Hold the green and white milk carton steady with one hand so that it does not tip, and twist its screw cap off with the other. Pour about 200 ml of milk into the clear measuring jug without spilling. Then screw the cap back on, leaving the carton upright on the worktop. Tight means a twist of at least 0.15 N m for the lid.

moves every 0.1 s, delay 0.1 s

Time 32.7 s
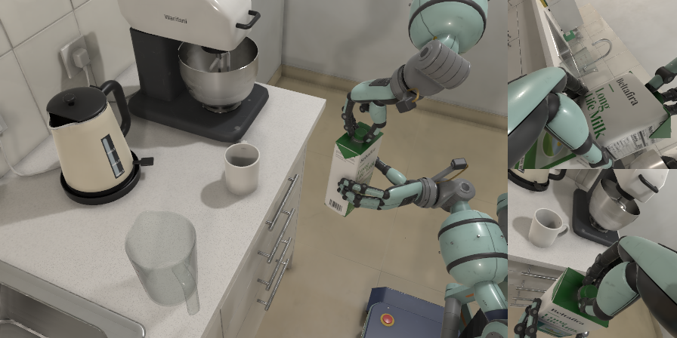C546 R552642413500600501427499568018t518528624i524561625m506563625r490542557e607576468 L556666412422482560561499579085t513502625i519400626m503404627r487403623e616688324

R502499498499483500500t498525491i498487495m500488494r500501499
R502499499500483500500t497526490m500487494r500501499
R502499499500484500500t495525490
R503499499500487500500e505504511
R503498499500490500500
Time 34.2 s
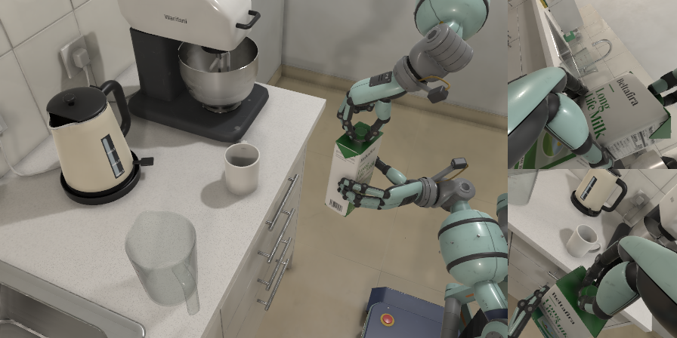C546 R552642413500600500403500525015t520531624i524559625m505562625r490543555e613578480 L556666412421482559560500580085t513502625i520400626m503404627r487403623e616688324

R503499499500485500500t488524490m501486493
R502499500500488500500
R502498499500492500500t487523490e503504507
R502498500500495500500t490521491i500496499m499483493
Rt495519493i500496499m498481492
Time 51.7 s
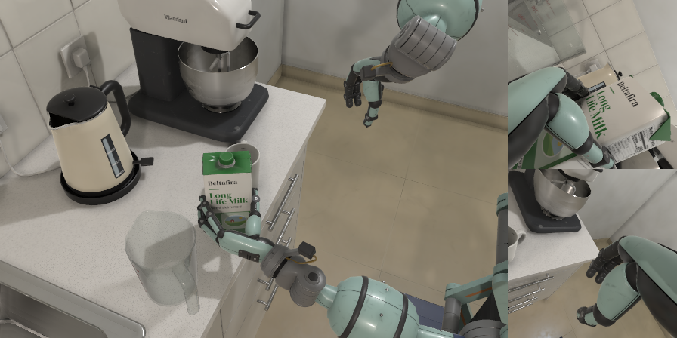C546 R550629413500600500474500597045t515517624i524577625m506577625r490540566e603574457 L489664389478480595598500522084t515503625i520403626m502405627r486405623e601682319

hold
Lt502460499m502516498
hold
L502499499t501470501i500516502m501512499r501505500
Lt500490502i500505501m500504500r500502500
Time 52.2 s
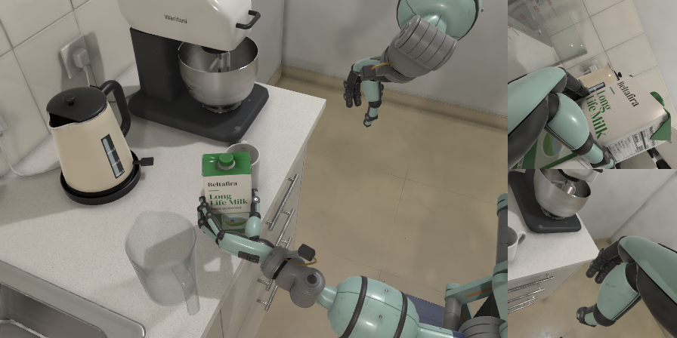C546 R550629413500600500474500597045t515517624i524577625m506577625r490540566e603574457 L489664389479479595598500522084t515503625i520403626m503405627r487405623e601682320

Lt501500500i500499500m499500500r500499500
Lt501500500m500499500
Lt500499500i499500500r500499500
Lt500499500i499501500m500499500
Lt500501500i499499500m500497500r500497500
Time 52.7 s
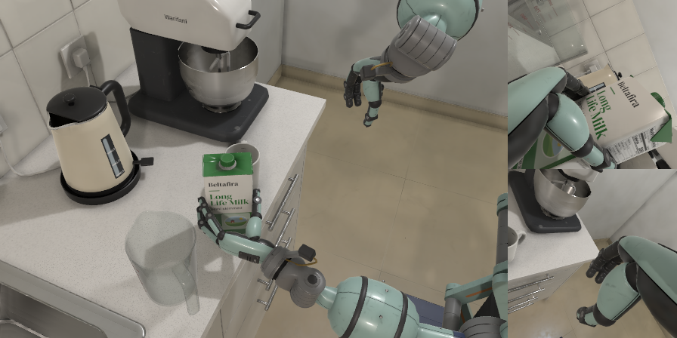C546 R550629413500600500474500597045t515517624i524577625m506577625r490540566e603574457 L489664389479478595598499522091t515507624i520400626m503403627r487403623e601682320

Lt500506499i500494498m500490499r500492499
Lt500511495i501488494m501487496r500487497
Lt501512494i501487493m501489496r501488496
Lt501509494i502487492m501494497
Li501495497
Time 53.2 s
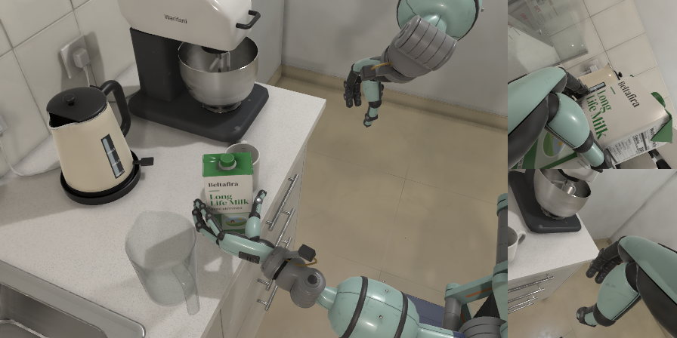C546 R550629413500600500474500597045t515517624i524577625m506577625r490540566e603574457 L489664389479478595598499522096t515521618i521386621m504389623r487388619e601682320

L501498499t500499501i500501500
Lt499496501
Lt500497501i500502501
hold
hold
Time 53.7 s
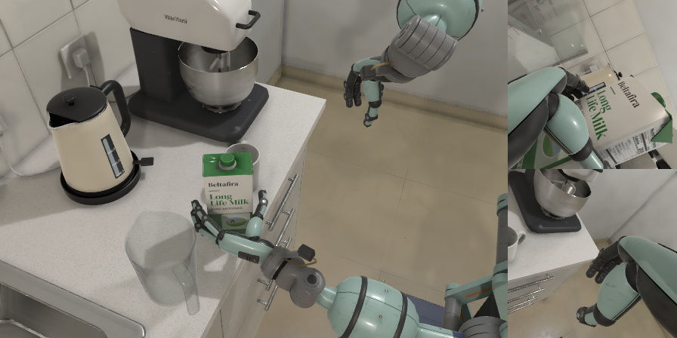C546 R550629413500600500474500597045t515517624i524577625m506577625r490540566e603574457 L489664389479478595598499522096t516519619i521388621m504388623r487387619e601682320

hold
Lt499500500
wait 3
L502498499500499500500
L502498499499498500500
L502498499498496499500
L502497498497493499500
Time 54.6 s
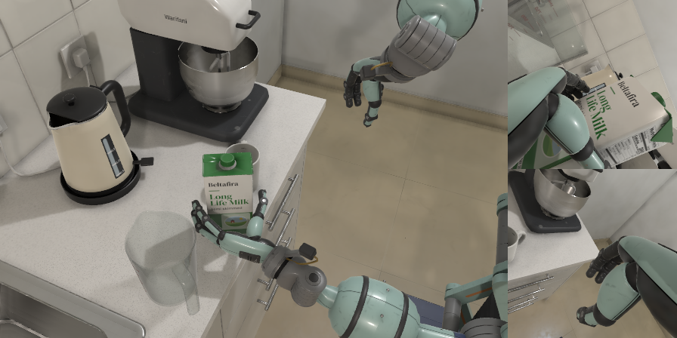C546 R550629413500600500474500597045t515517624i524577625m506577625r490540566e603574457 L489664389476480595597499525096t515518619i521388621m504388623r487387619e601682318

L502493498497491500500
L503493497498490500500e472476462
L505495494497487499500e469470462
L507497492496485498500e478479479
L509496492495485498500e488490495
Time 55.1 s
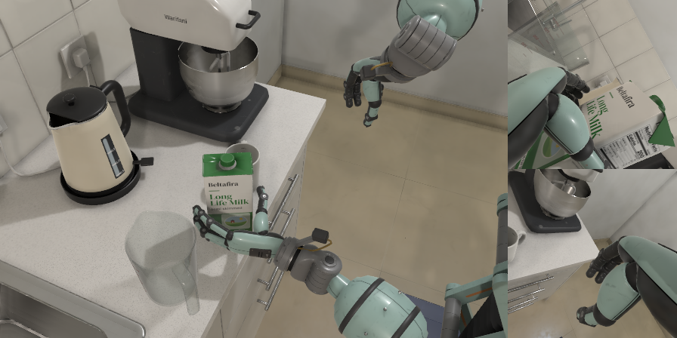C546 R550629413500600500474500597045t515517624i524577625m506577625r490540566e603574457 L490663387455486588589499545096t515518619i521388621m504388623r487387619e592671297

L513495493495485497500m500500499
L517494491495484497500
L520496490496483497500
L523495491496483497500
L525495494496483497500
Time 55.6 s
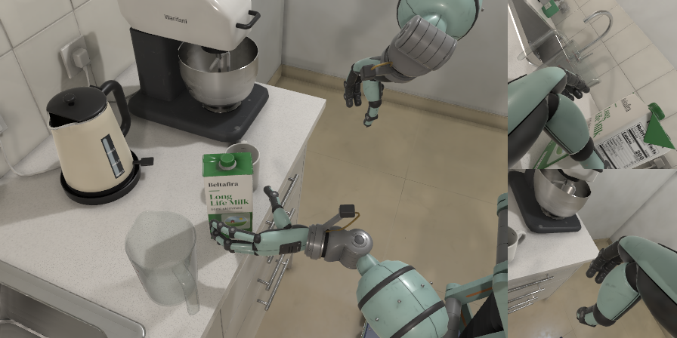C546 R550629413500600500474500597045t515517624i524577625m506577625r490540566e603574457 L497661381430497572572499570096t515518619i521388621m504388622r487387619e595673297

L525495497497482498500
L524496501499482499500
L520498507500481500500
L513499511500481500500
L504500515500481500500
